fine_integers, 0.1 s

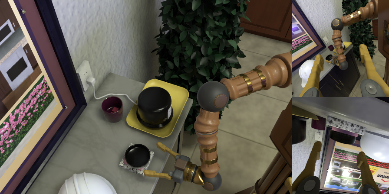R 566 -225 76, 71 -70 -5, 70 71 -2, 100. L 350 71 300, 7 -99 -11, -99 -6 -13, 100. Camera 715 227 1080, -18 -57 -80, -94 35 -4
56596,-22469,7563,6146,15383,-6095,10000,35018,7067,30014,12792,-13563,12963,10000

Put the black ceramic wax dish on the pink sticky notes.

55278,-21076,10586,6155,15293,-6192,10000,35022,7066,30013,12815,-13566,12969,10000
